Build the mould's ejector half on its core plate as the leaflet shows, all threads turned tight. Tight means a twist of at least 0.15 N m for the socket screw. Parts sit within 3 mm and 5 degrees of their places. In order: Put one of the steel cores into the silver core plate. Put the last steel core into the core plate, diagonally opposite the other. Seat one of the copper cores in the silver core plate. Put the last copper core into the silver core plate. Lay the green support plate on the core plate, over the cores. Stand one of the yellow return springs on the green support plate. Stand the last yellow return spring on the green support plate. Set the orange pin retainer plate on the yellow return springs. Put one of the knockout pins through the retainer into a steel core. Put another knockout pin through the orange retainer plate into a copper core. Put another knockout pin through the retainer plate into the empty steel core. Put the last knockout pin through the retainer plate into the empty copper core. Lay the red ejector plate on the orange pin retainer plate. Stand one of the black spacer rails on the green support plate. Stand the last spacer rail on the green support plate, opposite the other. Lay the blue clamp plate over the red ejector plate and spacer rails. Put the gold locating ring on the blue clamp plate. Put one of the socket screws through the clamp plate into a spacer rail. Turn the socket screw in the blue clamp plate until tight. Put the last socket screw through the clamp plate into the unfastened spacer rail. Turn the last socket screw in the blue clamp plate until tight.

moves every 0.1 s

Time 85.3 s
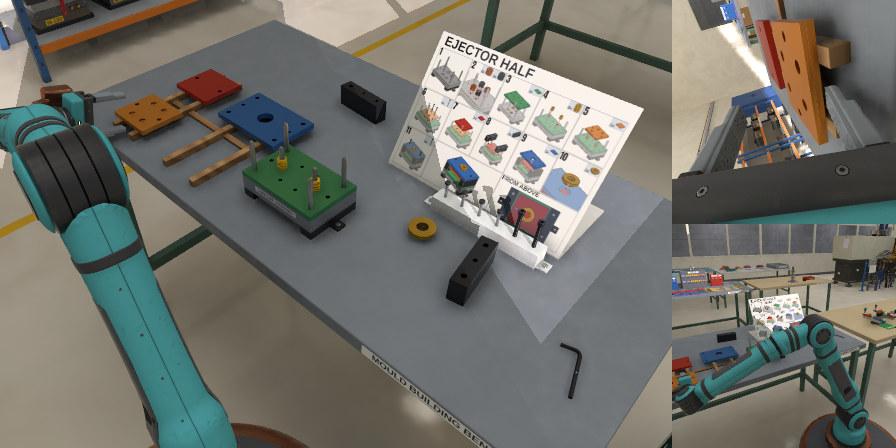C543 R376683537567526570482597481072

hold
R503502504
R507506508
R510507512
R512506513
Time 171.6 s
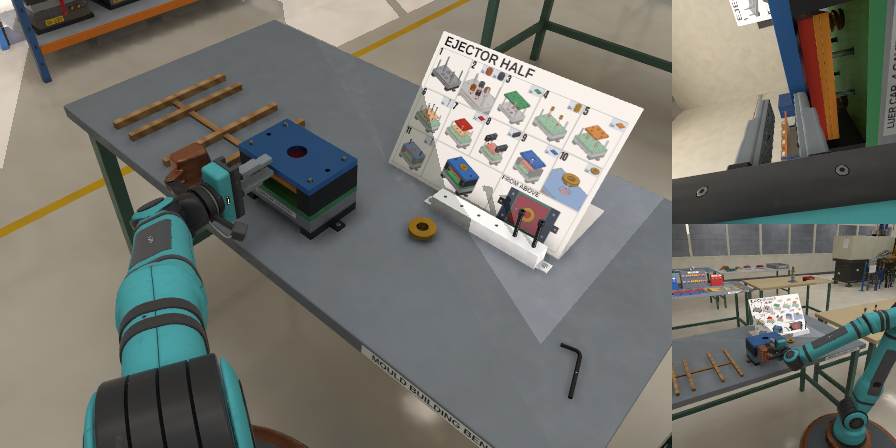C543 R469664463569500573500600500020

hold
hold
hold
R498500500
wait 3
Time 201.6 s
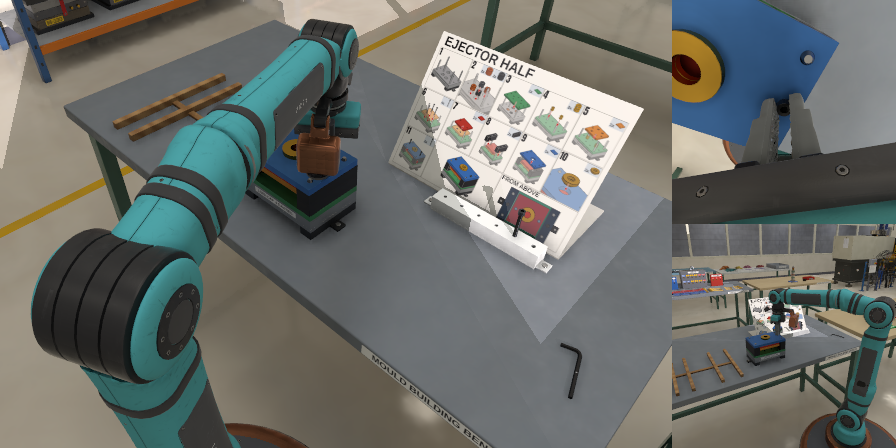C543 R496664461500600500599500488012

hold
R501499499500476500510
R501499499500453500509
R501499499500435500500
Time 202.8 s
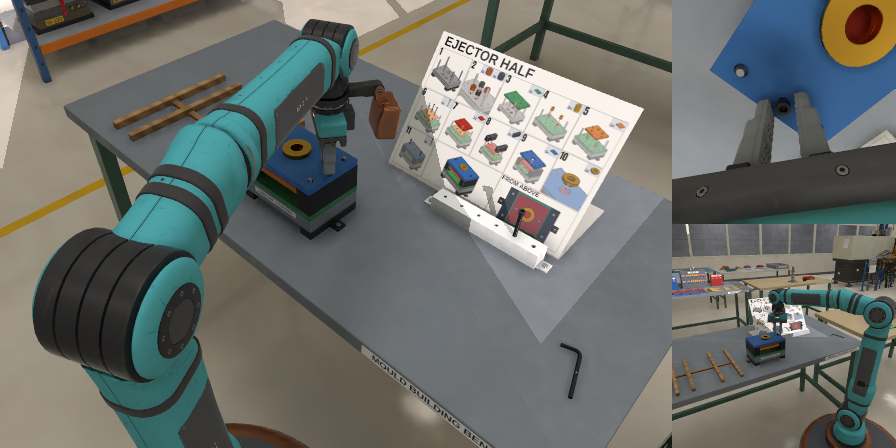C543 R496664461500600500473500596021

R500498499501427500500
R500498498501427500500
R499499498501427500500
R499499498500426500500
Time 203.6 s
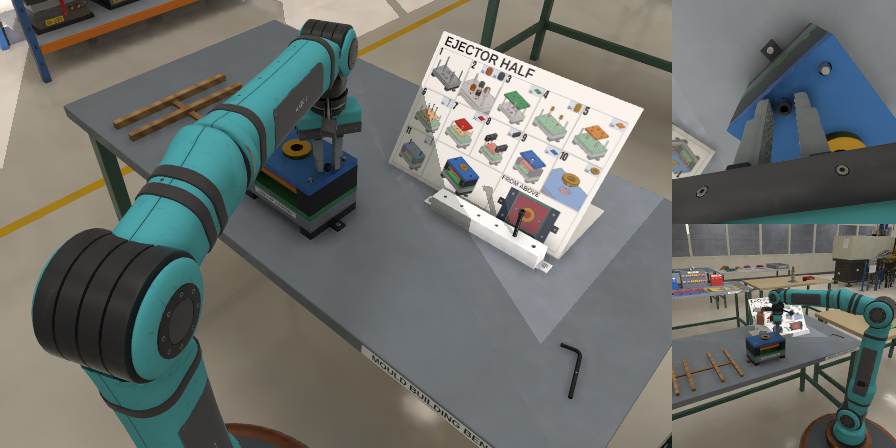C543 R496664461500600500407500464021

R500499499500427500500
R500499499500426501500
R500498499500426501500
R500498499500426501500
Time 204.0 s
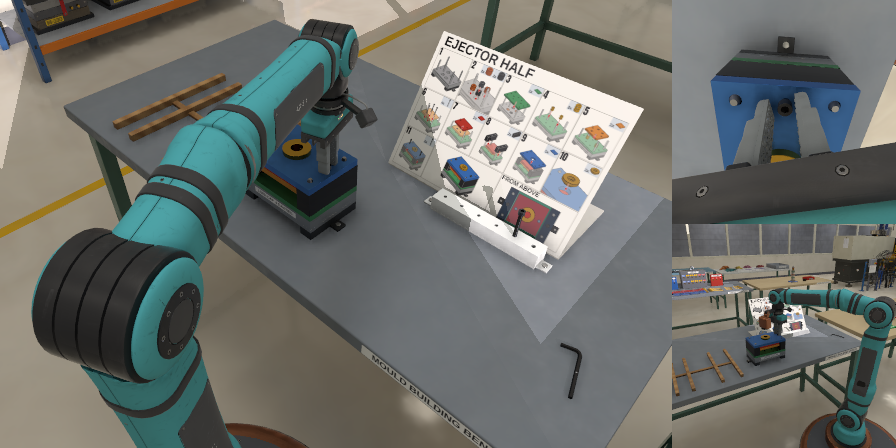C543 R496664461500600500465500406021

R499498499500427500500
R499499498500427500500
R499499498500426500500
R500499499500426500500
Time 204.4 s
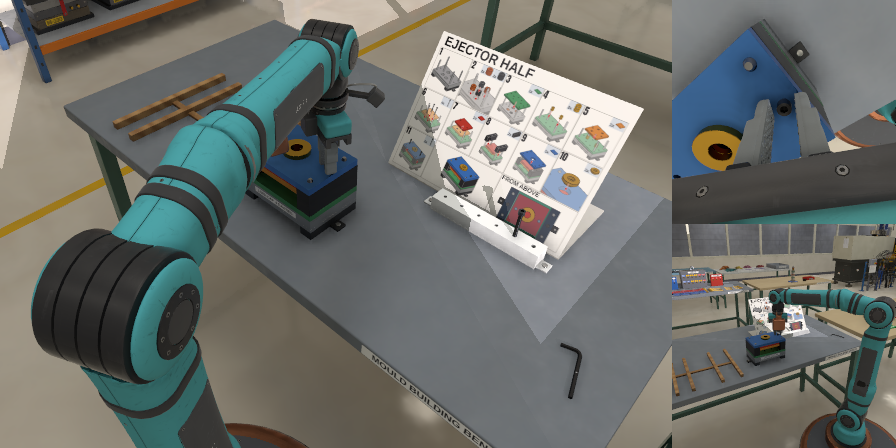C543 R496664461500600500536500407021

R500499499500430500500
R500499499500450500500
R499499499500472500500
hold
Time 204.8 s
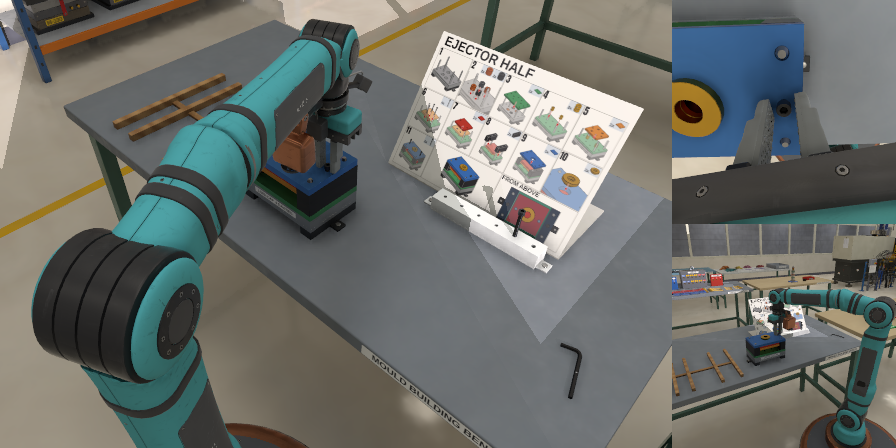C543 R496664461500600500585500447021

hold
hold
hold
R500499498500523500479
R500499498500547500500
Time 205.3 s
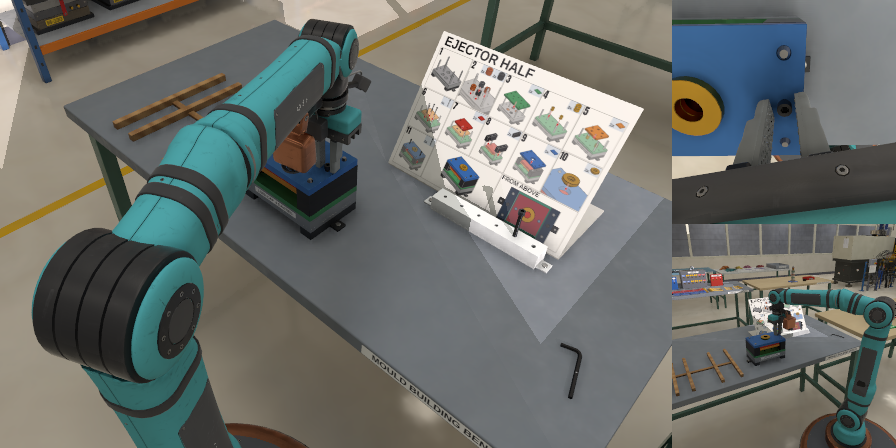C543 R496664461500600500583500444013

R500499499500565500500
R500499499500571500500
R500499499500573500500
R500499499500574500500
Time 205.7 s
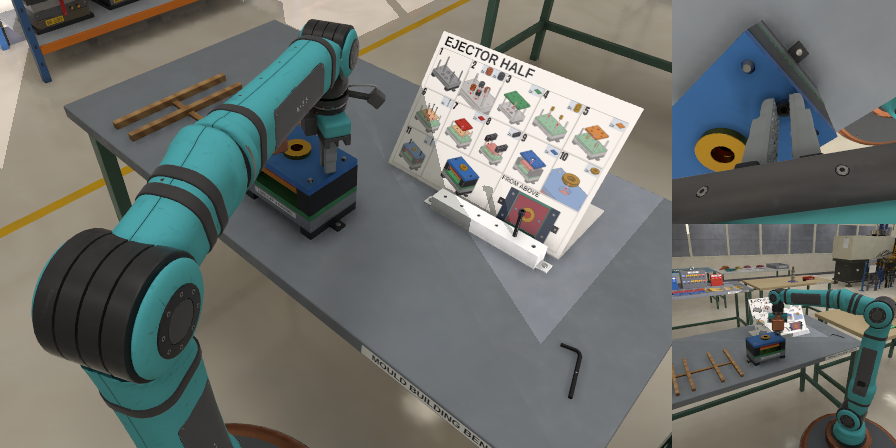C543 R496664461500600500522500402012

R500499499500574500500
R500499499500574500500
R500499499500573499500
R500499499500573499500
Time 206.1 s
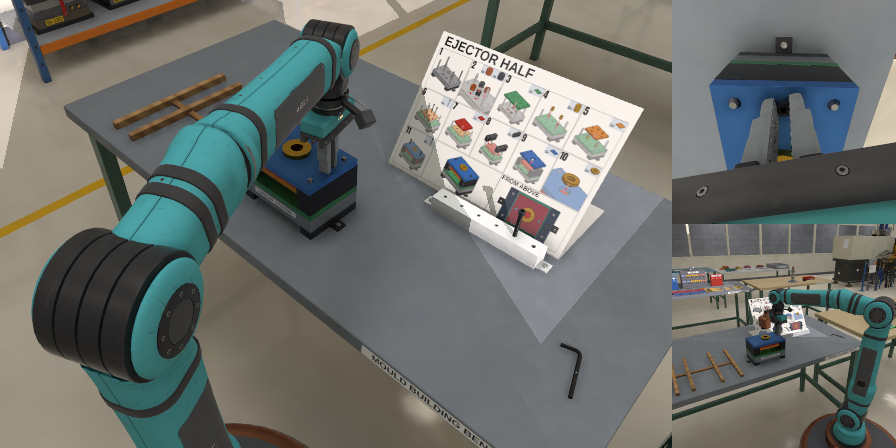C543 R496664461499600500442499418012

R500499499500573499500
R500499499501574499500
R500499499501574499500
R500499499501574499500
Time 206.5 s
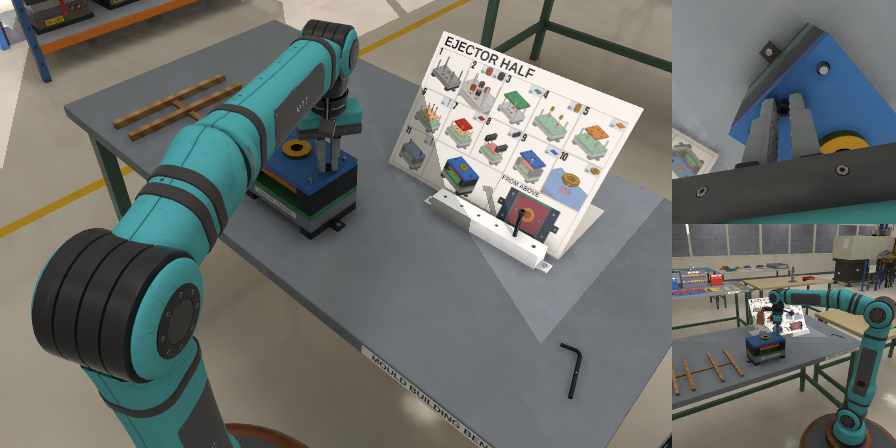C543 R496664461499600500401499488012

R500499499500574499500
R500499499500574499500
R500499499500573499500
R500499499500573499500
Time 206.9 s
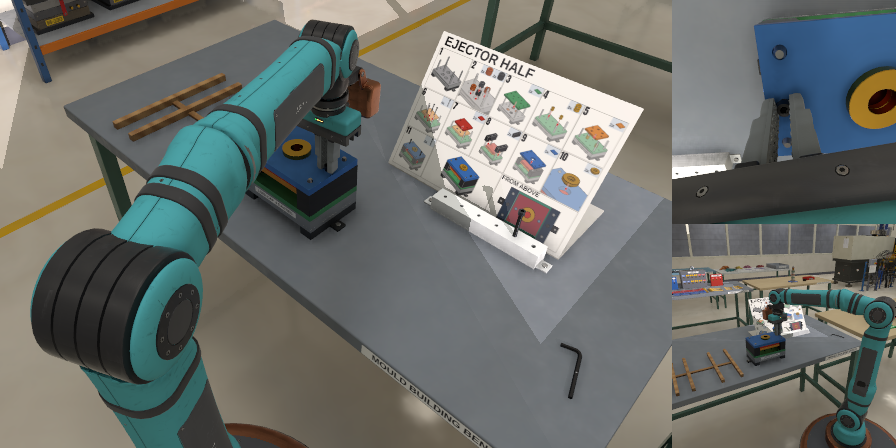C543 R496664461499600500418500558012

R500499499500573499500
R501499499500574499500
R501499499500574499500
R501499499500574500500
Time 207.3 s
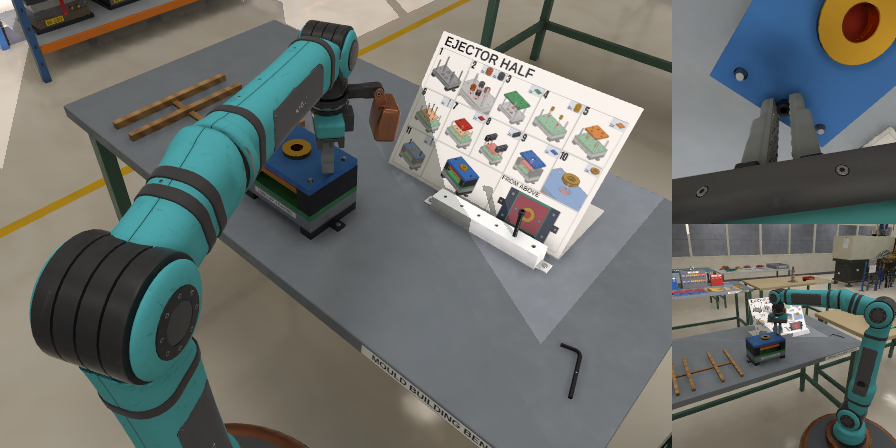C543 R495664461500600500498500600012

R501499499500574500500
R501499499499573500500
R500499499499573500500
R500499499499573500500
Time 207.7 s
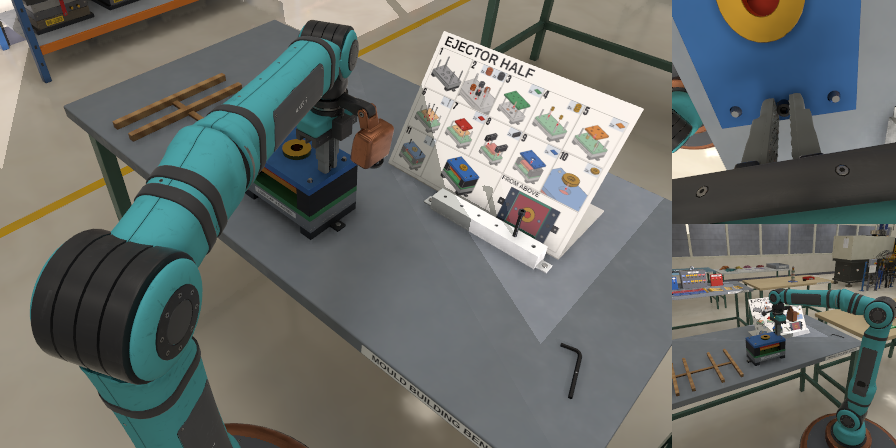C543 R495664461500600500573500569012

R500499499500574500500
R500499499500570500500
R500499498500551500500
hold
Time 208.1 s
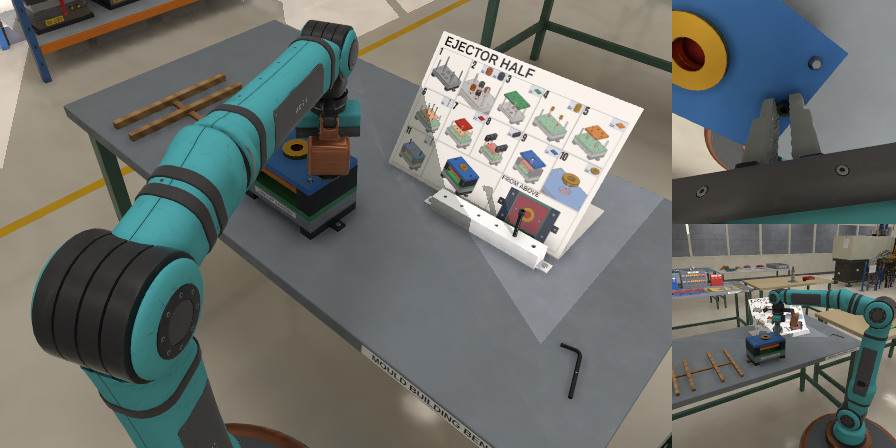C543 R496664461500600500600500498012

hold
hold
hold
hold
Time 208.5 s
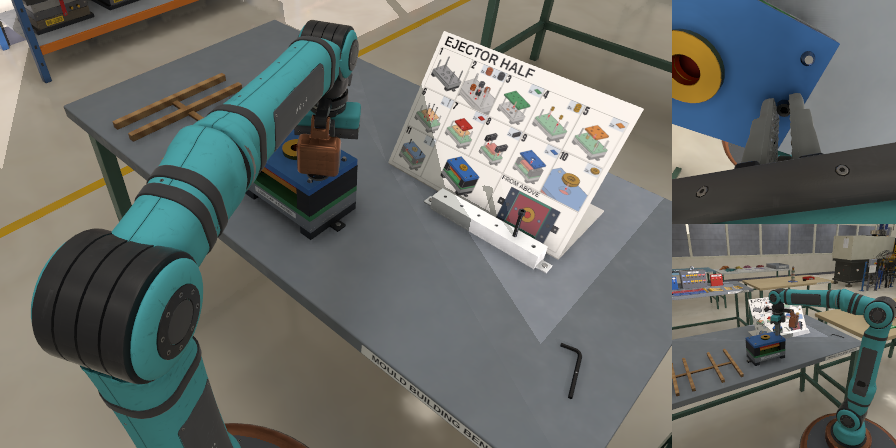C543 R496664461500600500599500489012

R500499498500477500510
R500499498500454500509
R500499498500435500500
R500499498500428500500
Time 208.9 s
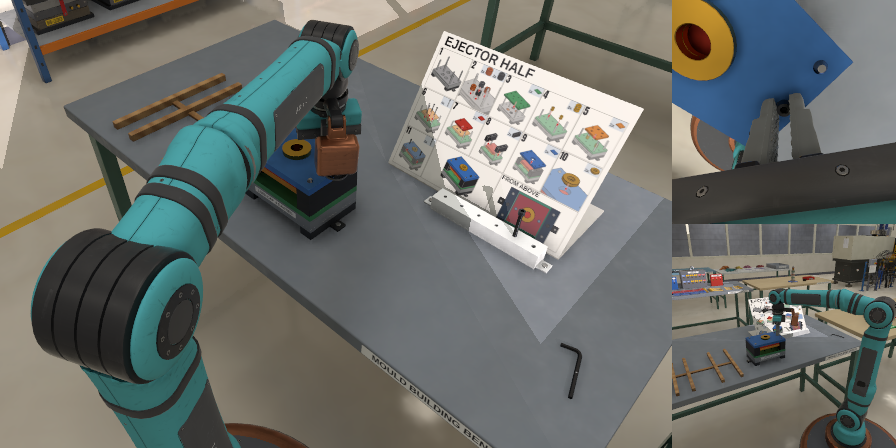C543 R496664461500600500596500527012

R500499498500426499500
R500499498500425499500
R500499499500425499500
R500498499500426500500
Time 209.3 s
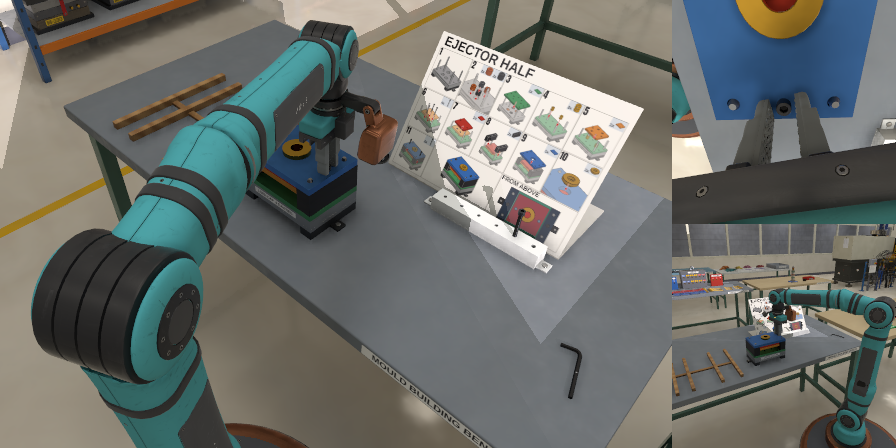C543 R496664461500600500553500585021

R500499499500426500500
R499499499500427500500
R499499499501427500500
R499498499501427500500
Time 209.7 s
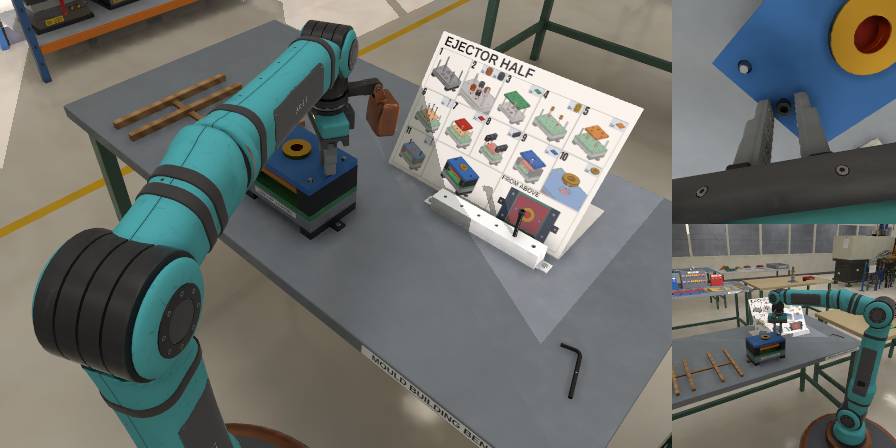C543 R496664461500600500463500593021

R500498498500426500500
R500499498500426500500
R500499499500426500500
R500499499500427501500
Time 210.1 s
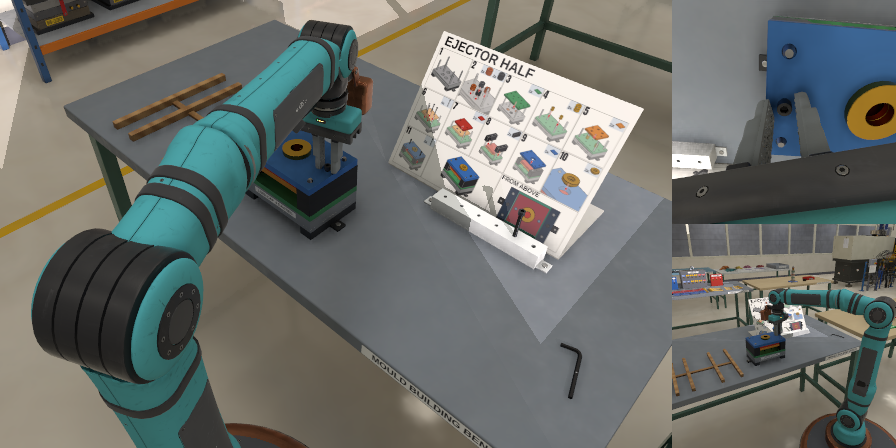C543 R496664461500600500410500544021

R500499499500427501500
R500499499500427501500
R499499498500426500500
R499498498500426500500
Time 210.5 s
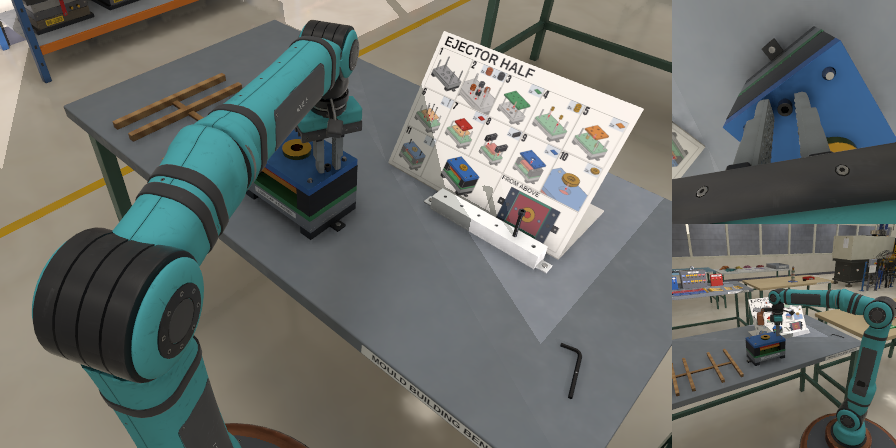C543 R496664461500600500411500454021

R499498498500426500500
R500499499500426500500
R500499499500427501500
R500499499500427501500
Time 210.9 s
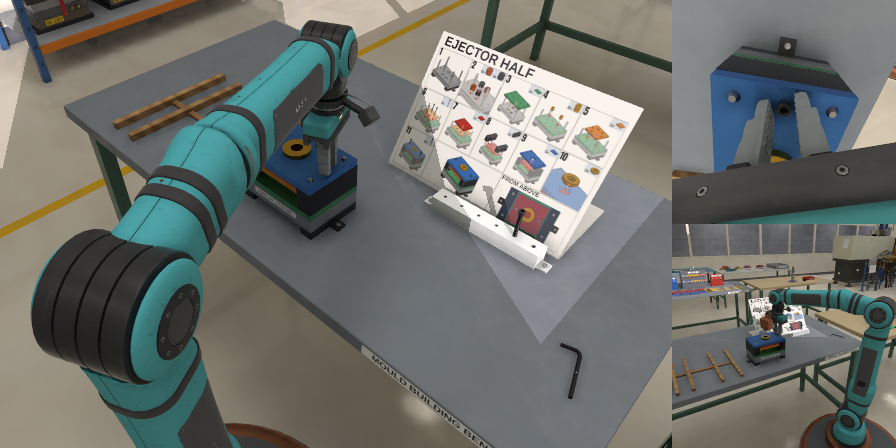C543 R496664461500600500465500406021

R500499499500427500500
R500499499500426500500
R499499499500426500500
R499498499500430500500
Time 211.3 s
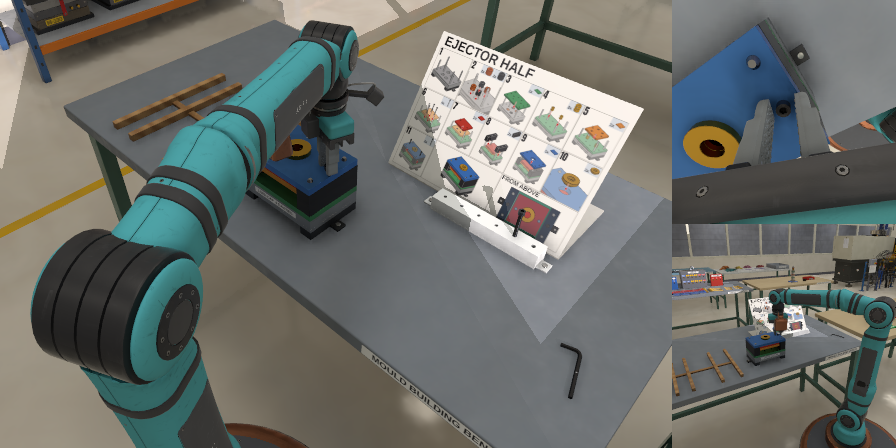C543 R496664461500600500546500411021

R499498499500450500500
R500498499500472500500
R500499499
hold
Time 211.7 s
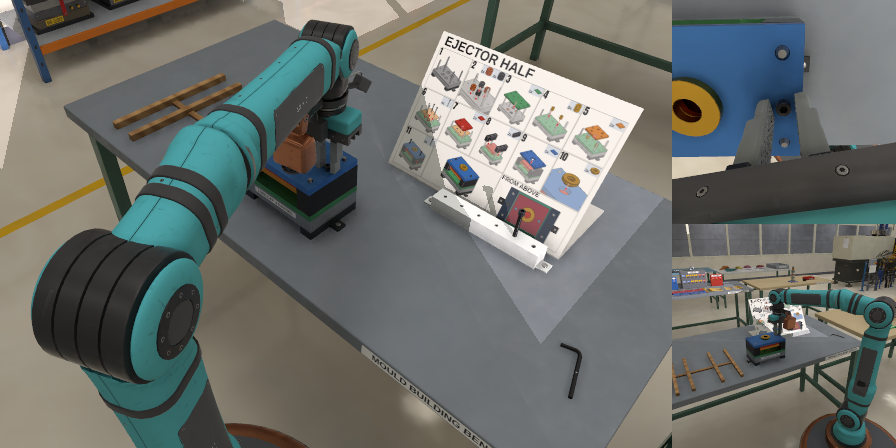C543 R496664461500600500585500448021

hold
hold
R499499499500523500479
R499499499500547500500
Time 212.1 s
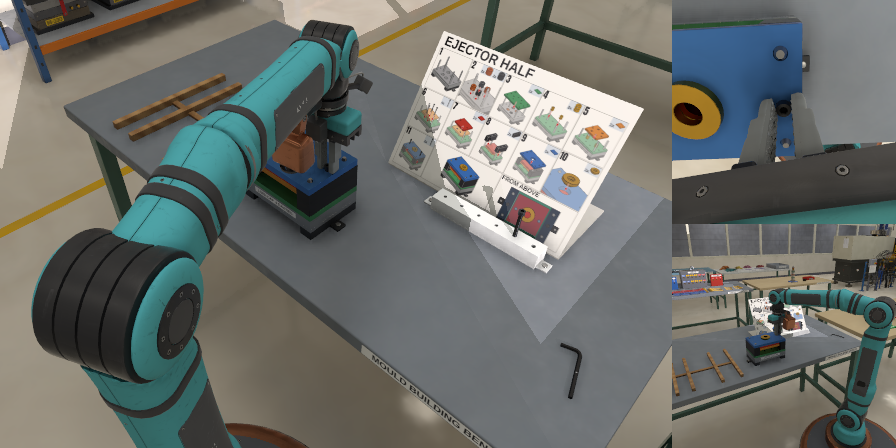C543 R496664461500600500579500439012

R499499498500565500500
R500499498500571500500
R500499498500573500500
R499499498500574500500
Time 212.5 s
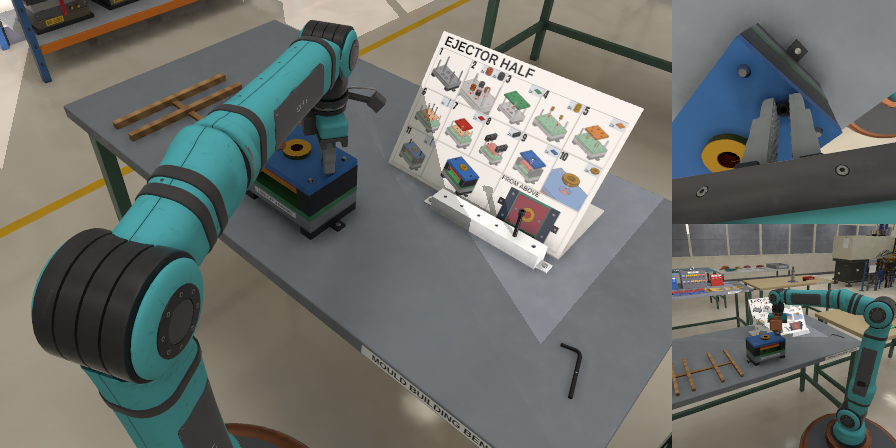C543 R496664461500600500522500402012

R499499499500574500500
R499499499500574500500
R499499499500573500500
R499499499500573500500
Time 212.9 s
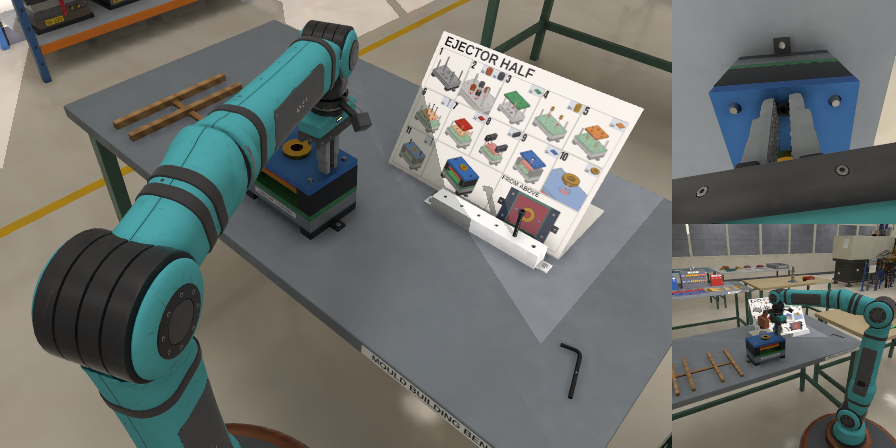C543 R496664461500600500442500419012

R499499499500573500500
R499499499500574500500
R499499499500574500500
R500499499500574499500
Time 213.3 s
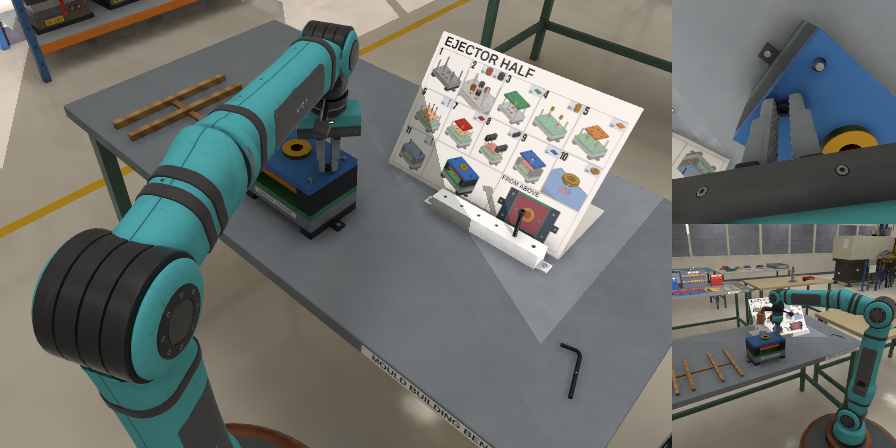C543 R496665461499600500400499499012

R500499499500573499500
R500499500500573499500
R500499500500574499500
R500499500500574499500
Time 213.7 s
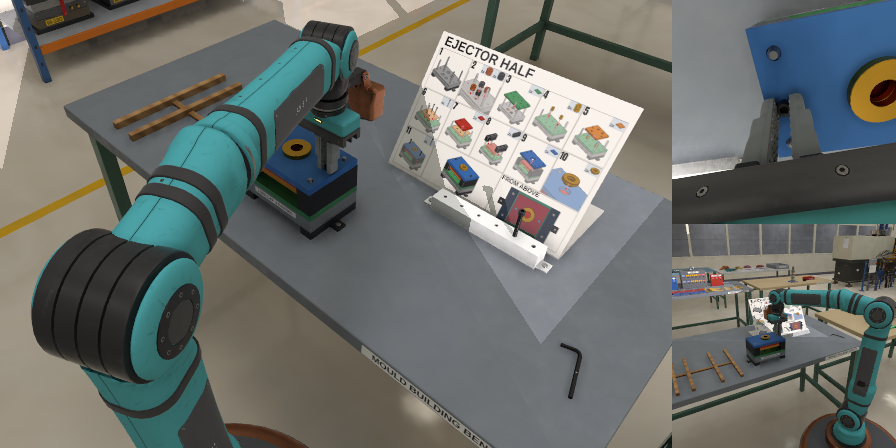C543 R496665461499600500424500566012

R500499500500574499500
R500499499500573499500
R500499499500573499500
R500499499500574500500
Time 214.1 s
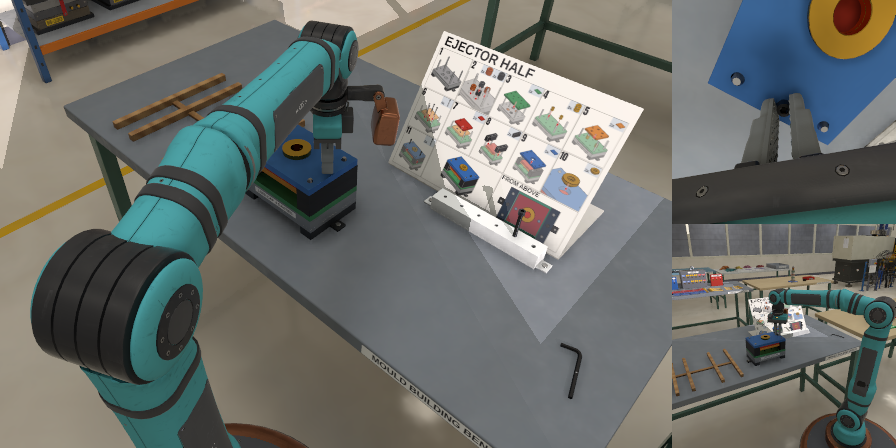C543 R495665461500600500508500600012

R500499499500574500500
R500499499500574500500
R500499499500573500500
R500499499500573500500
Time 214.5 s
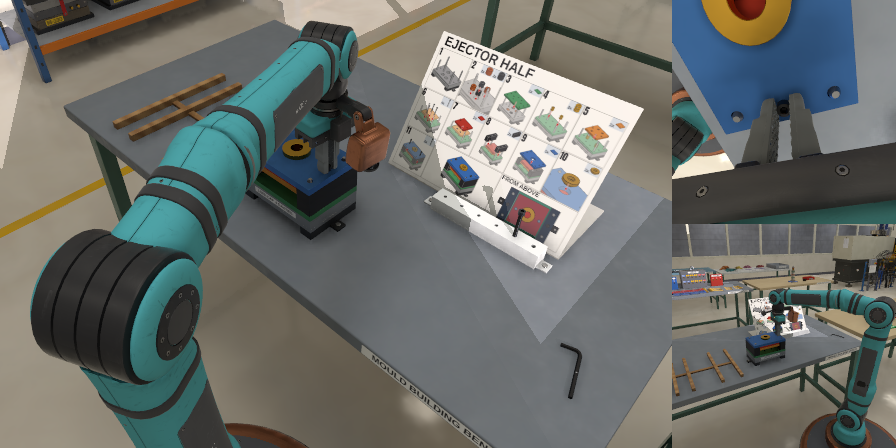C543 R496665461500600500580500561012

R500499499500573500500
R500499499500570500500
R500499498500551500500
hold
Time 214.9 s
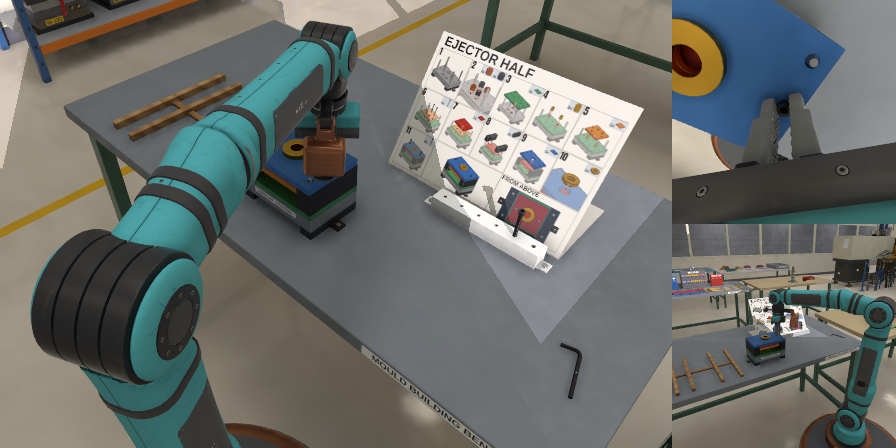C543 R496665461500600500600500494012

hold
R500499498500503500500
hold
hold
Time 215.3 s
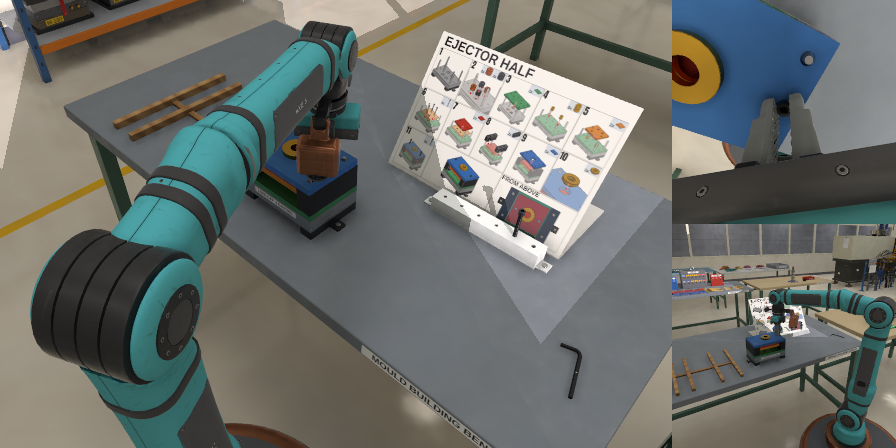C543 R496665461500600500599500489012

hold
R500499499500476500510
R500499499500453500509
R500499499500435500500
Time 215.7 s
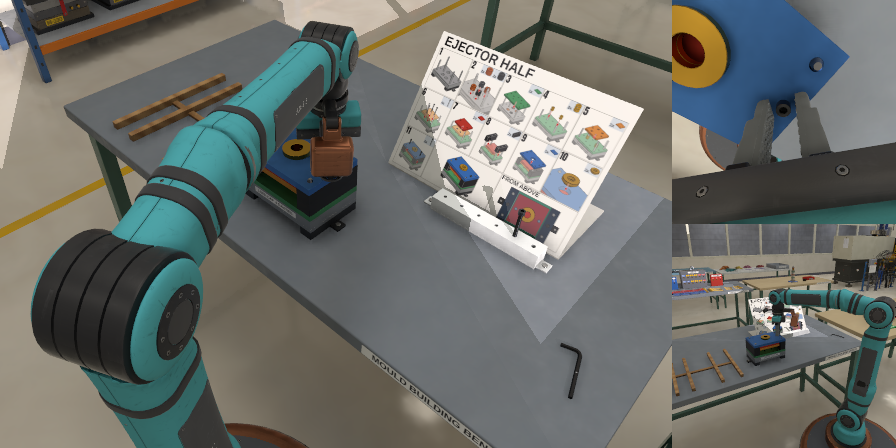C543 R496665461500600500598500518021

R499499499500429500500
R499499499500427500500
R499499499500426500500
R499498498500426499500
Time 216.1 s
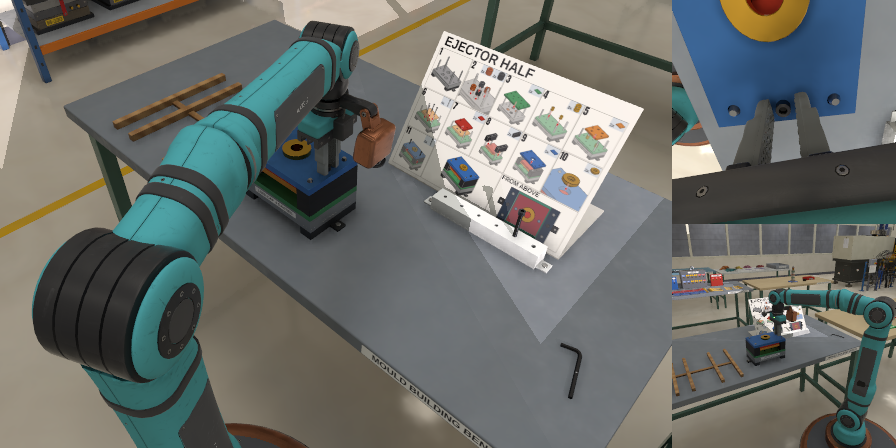C543 R496665461500600500553500585021

R499498498500426499500
R499498498501426500500
R500499499500427500500
R500499499500427500500
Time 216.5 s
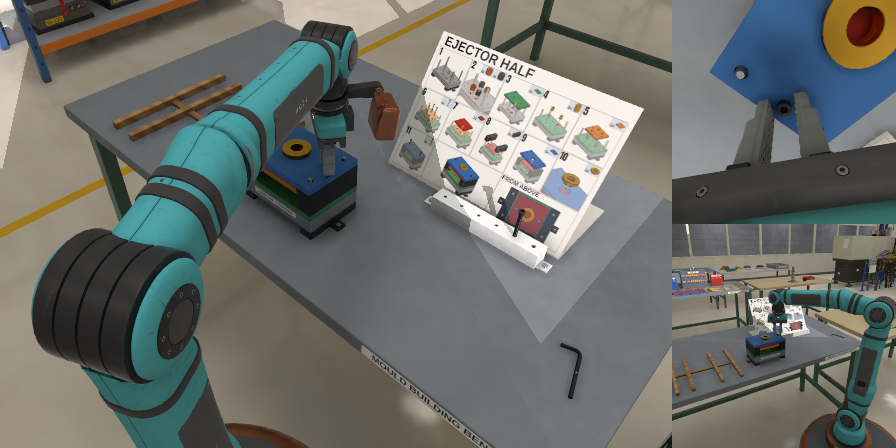C543 R496665461500600500483500599021

R500499499500427500500
R499499499501426500500
R500499498501426500500
R500499498500426500500
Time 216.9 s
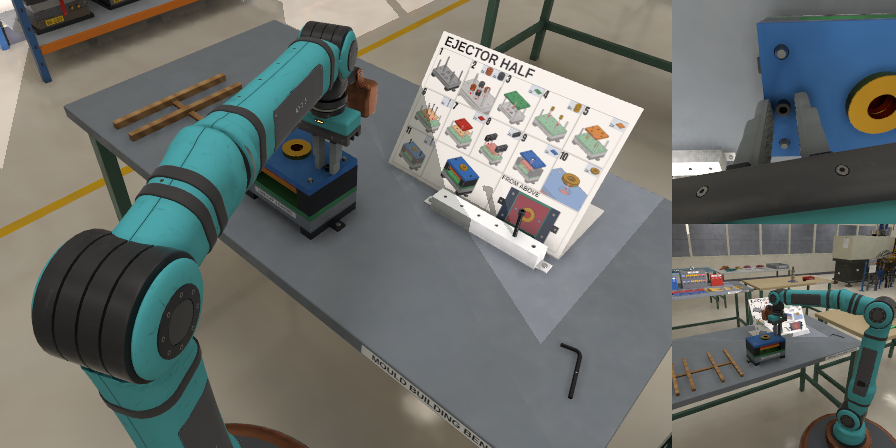C543 R496665461500600500410500544021

R500499498500427500500
R500499499500427501500
R500498499500427501500
R500498499500426500500
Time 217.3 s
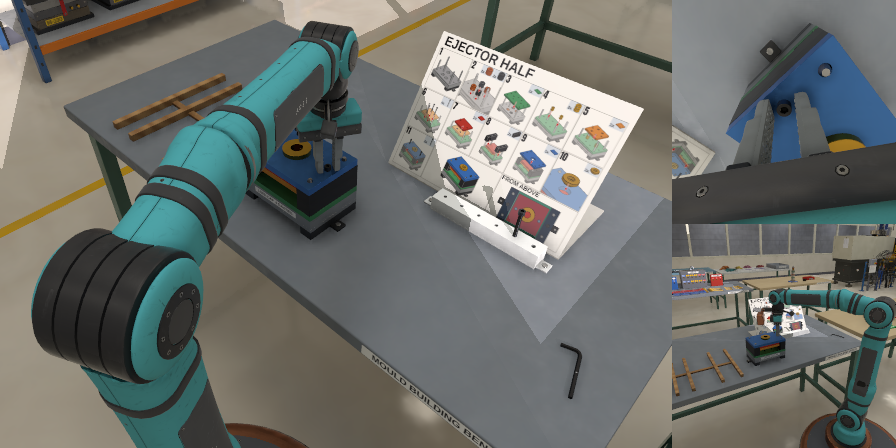C543 R496665461500600500404500474021

R499498499500426500500
R499499499500426500500
R499499499500426500500
R500499499500427500500
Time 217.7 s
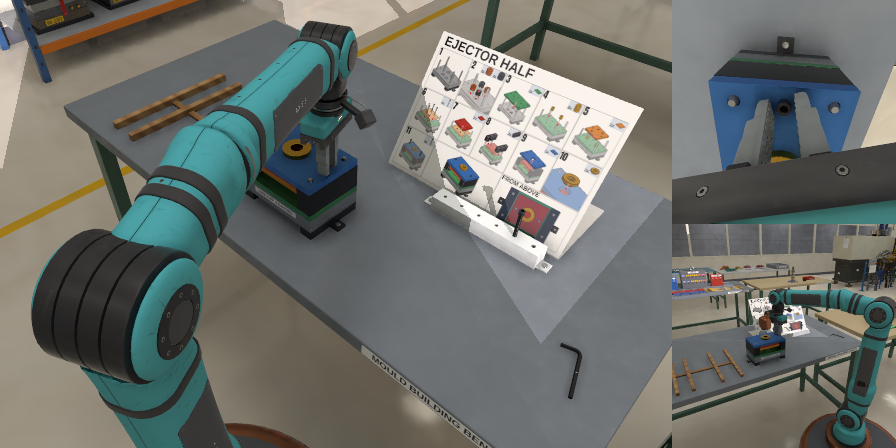C543 R496665461500600500455500411021

R500499498500427500500
R500499498500427500500
R500499499500426500500
R500499499499426500500
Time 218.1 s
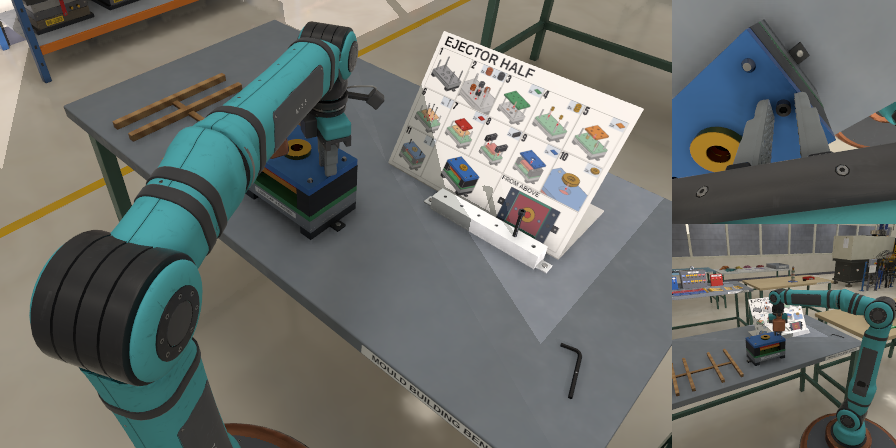C543 R496665461500600500546500411021

R500498499499430500500
R499499499499450500500
R499499499500472500500
R499499499
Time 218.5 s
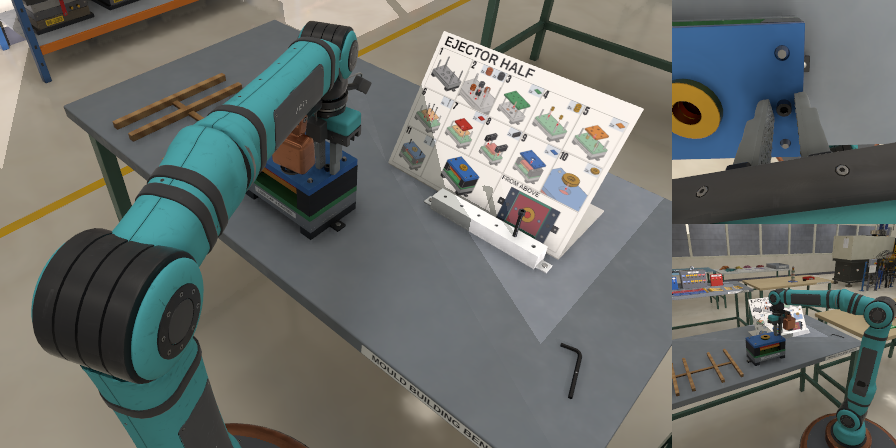C543 R496665461500600500585500447021

hold
hold
hold
R500499499500523500479
R500499499500547500500
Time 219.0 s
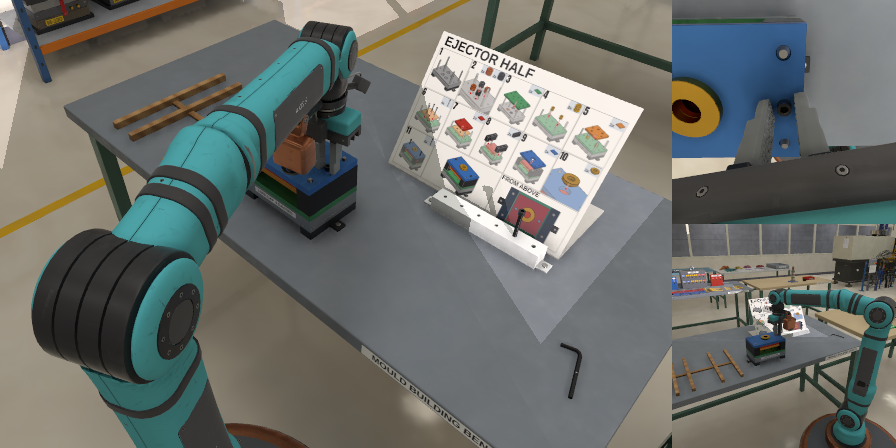C543 R496665461500600500583500444012

R500499499500565500500
R500499499500571500500
R500499499500573500500
R500499499500574500500
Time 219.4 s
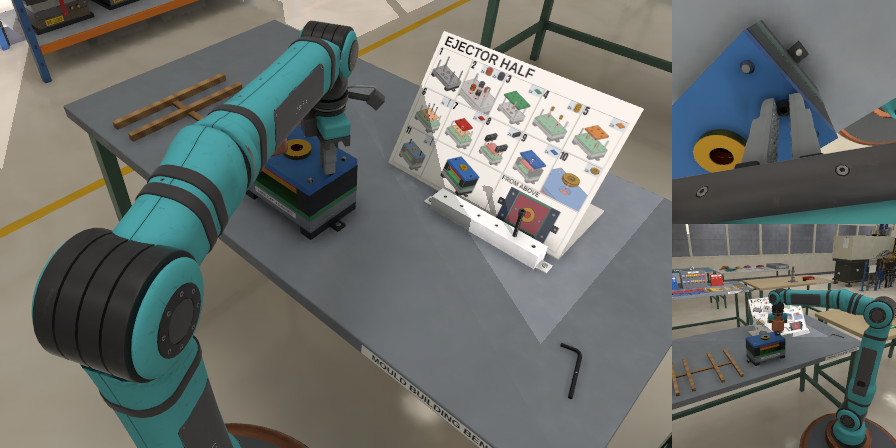C543 R496665461500600499522499402012

R500498499501574500500
R500498499501574499500
R500498499501573499500
R500498499500573499500
